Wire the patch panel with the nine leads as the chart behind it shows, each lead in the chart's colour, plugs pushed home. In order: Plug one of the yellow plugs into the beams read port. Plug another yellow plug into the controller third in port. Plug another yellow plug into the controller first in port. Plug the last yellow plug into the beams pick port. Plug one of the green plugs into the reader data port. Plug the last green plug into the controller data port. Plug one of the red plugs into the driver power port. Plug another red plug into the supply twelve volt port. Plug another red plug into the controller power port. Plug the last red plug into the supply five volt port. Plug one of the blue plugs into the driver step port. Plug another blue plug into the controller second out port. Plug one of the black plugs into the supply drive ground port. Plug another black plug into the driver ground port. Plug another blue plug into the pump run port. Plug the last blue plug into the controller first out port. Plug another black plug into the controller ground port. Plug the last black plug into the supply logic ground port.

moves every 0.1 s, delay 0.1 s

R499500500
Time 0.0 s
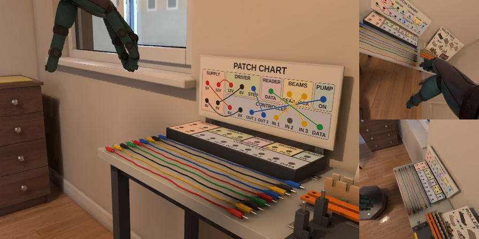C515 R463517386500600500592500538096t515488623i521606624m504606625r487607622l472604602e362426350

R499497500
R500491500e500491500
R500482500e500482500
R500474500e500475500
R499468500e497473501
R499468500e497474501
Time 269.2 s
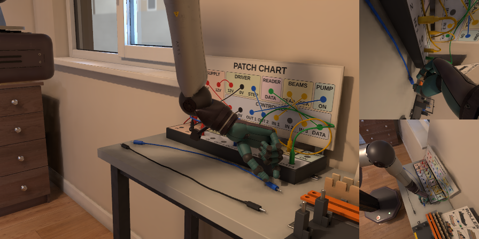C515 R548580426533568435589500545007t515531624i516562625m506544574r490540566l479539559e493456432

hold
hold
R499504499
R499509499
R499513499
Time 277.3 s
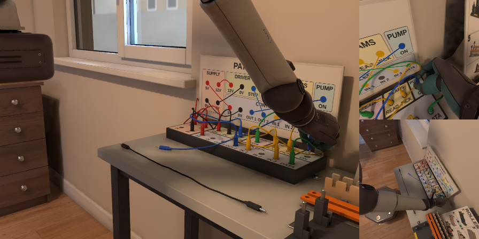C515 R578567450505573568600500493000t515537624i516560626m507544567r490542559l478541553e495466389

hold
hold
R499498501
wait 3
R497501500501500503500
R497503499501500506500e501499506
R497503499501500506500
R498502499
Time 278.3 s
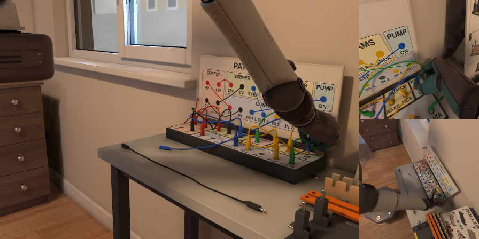C515 R578568450502572569600503493000t515537624i516560626m507544567r490542559l478541553e495466390

R498502499
R499503499
hold
hold
hold
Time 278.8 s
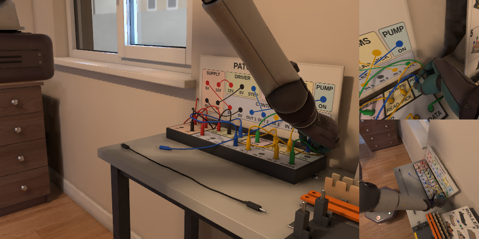C515 R578569450500572569600506493000t516537625i516559626m507544567r490542559l478541553e496466392

R498498500t500507498i500492498e499499498
R498496501t500508497i501491497m500501498r500500499l500500499e499499497
R498497501500500499500t500510497i501490497r500500498
R499498502500500498500t501506498i501493498
R499499502i501494498r500501500l501500500
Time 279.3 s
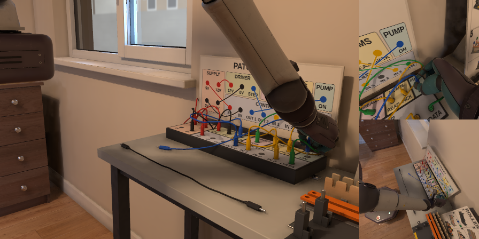C515 R578569450501572569600506493000t515537624i516559626m507545565r490542558l478541553e495467390

R499500502501500498500m500499501r500500501
R499502501l501500501
R499503500r500499501
R499502500500500500500
hold
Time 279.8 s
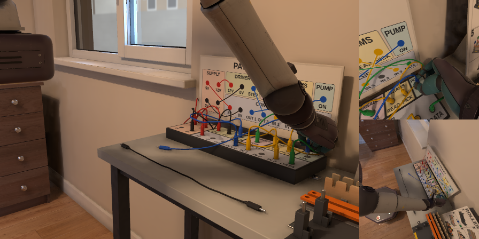C515 R578569451502572570600504493000t515536624i516559625m507544566r490542559l479541553e495469389

hold
hold
hold
R498500499t501508498i501493498m500500501r500500501l500500501
R498501499t501513496i502488496r499500500
R497504499t501517494i502484494m500501499r500501499l500500499
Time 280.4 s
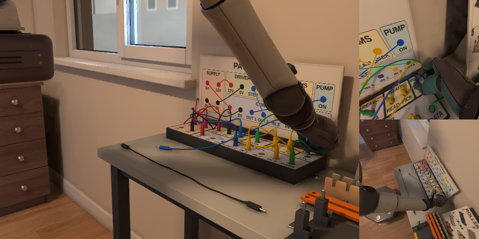C515 R578570451502572570600504493000t515537624i516559625m507544566r490542559l478541554e495469389

R497507499t502518493i503482493m500501498r500501498l500501498
R497510499t502521491i503479491m500500497r500501497
R497512499t503524490i504476489m500500498l500501498
R497511500t503527488i505472487
R495511500t503530486i506470485
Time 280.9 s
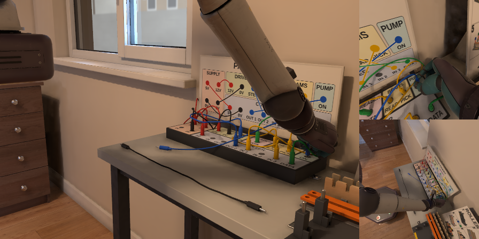C515 R578572450502571570600503493000t516538624i516558625m507545564r490543557l478542551e496471388

R495510500t503533483i507467483m500500499
hold
hold
hold
hold
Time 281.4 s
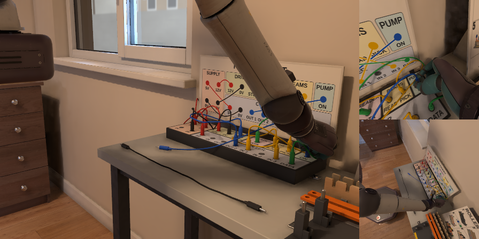C515 R578573450503571570600503493000t517539624i516558625m507545563r490543556l478542551e496472388

R498503501t502531485i506469484
R500499501t501519492i504479491m500499503r500499502l500499501
R500497501t499502499i500496498m500499507r500499504l500499504
R499493499t498493501i497504500m500497509r500498508l501498508
R499485495t498492501i494505500m499499507
R497477489t499493500i497504500m499501505r500499505l501499504e495480492
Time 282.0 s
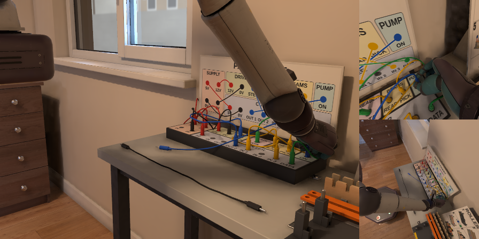C515 R578573451502572570600504493000t515536624i517560625m507543569r490541561l478540555e496471389

R489467489499497498500t500497500m500501502e491471485
R480460493498495496500i499500500m500501501
R467460503496491493500t500501500i500499500r500500501
R457465512495488491500
R450472519494485491500
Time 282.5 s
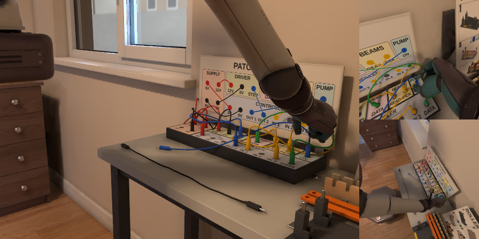C515 R570557448501574567600498500008t515530624i515563626m506543574r490540566l479539559e490456380

R447478523494485492500
R445483525494484493500
R444487526494484494500
R444489526494484495500
R444492526494484496500
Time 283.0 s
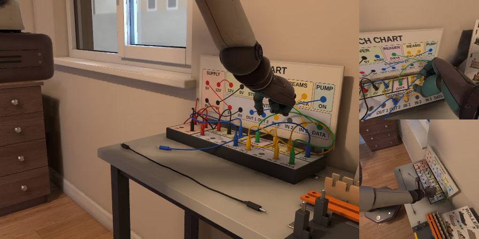C515 R549549456496580560597488521008t515531624i515563626m506543574r490540566l479539559e486443381

R443495526495483497500
R444498526495483498500
R445501526495482499500
R446503525495482500500
R447506525496481501500
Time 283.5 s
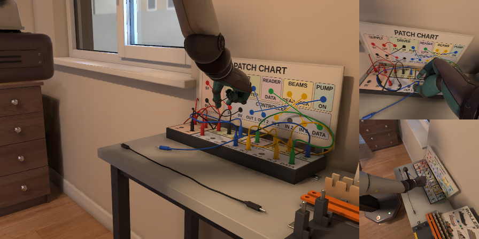C515 R525548467486585551588486546008t515531624i515563626m506543574r490540566l479539559e483434389

R449509524496481503500
R452512523497480504500
R456516521498480506500
R462520519499480507500
R468524518500480508500
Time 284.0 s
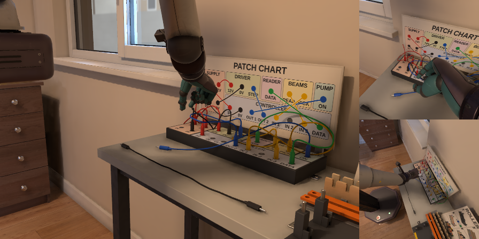C515 R500553478467586539569494572008t515531624i515563626m506543574r490540566l479539559e487438394

R474530515501480509500
R480536512502480509500
R488542508503482509500
R494546505503485508500e518548533
R498543502502490506500e514545521
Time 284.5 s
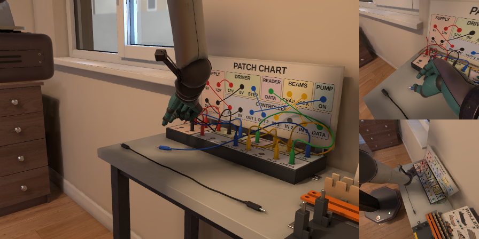C515 R490568484446579528545499589008t515531624i515563626m506543574r490540566l479539559e494452412

R499536501
R500522500500498501500
hold
hold
hold
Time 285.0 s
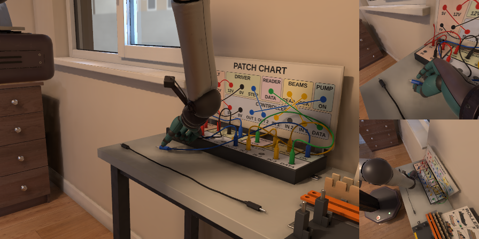C515 R490580484441577525539500592008t515531624i515563626m506543574r490540566l479539559e497461415

hold
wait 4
R498504498t500499500
R497509497
R498513497
R499513499
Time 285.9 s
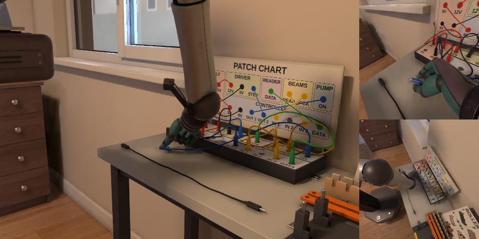C515 R490583484441577525539500592008t515530624i515563626m506543574r490540566l479539559e497464415

R499509500
hold
Rt499505500i501495500
hold
Ri500494500
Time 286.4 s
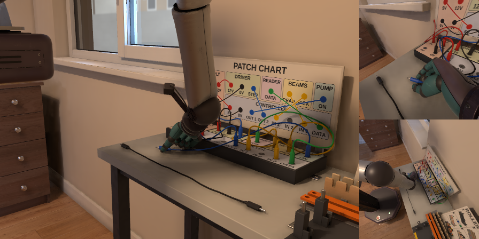C515 R490584484441577525539500592005t517532625i516560626m506543574r490540566l479539559e497465416

Rt498506500i500494500
Rt498506500i500494500
Rt498501499i500494499
R498504498t499507498i501491498r500500499
Rt499512496i502486495m500500497r500500497l500500498
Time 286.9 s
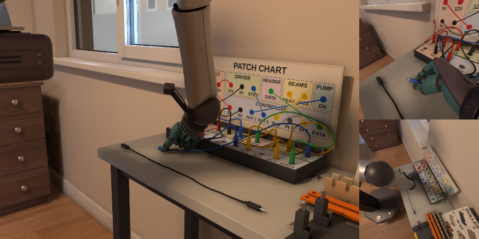C515 R490584484441577525539499592001t517534625i516557627m506543574r490540566l479539559e497465416

R498502497t500516495i503483494
R498490495501500498500m500500497r500500497l501500497
R499476493502500495500m500500497r500500497e496478482
R502459489505501491500t500512496i501486495m500500497l501501498e493467469
R505449484507502488500t500509498i500490497m500500497r500500497l500500498e488460459
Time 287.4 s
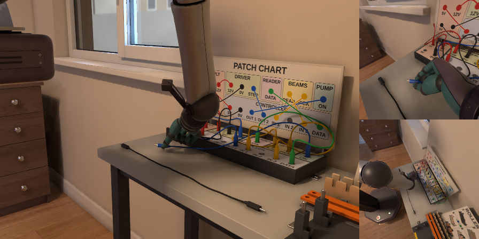C515 R490578482445579528539495592000t515536625i517556627m506544569r490540561l479540556e496459410

R509446478509502487500t500508498i500491497m500500497l500500498e484460454
R513448474510503487500r500501498l500501498e481464453
R518451471510503487500t501510497i502489496m500501498e479468455
R523454469510504488500t501511497i502488496r500501499l500501499e478472459
R528458467510504489500t501513496i502487495m500501498r500501498l500501499e479478464
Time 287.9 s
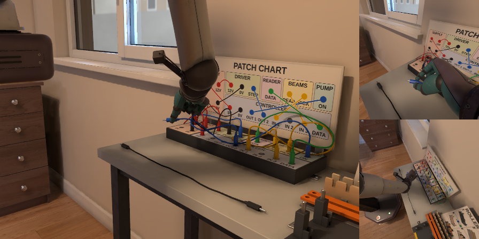C515 R498555471464583541540474588000t514535625i516555626m506545565r490541559l479541553e488443390

R533463465510505491500t502514496i502486495l500501498e481484469
R539470464510506494500t502515496i502485495m500500498e486492474
R544478465509508497500t502515495r499501499e491500479
R549490468507510501500e499510485
R551501473505511504500r500501499e506519491
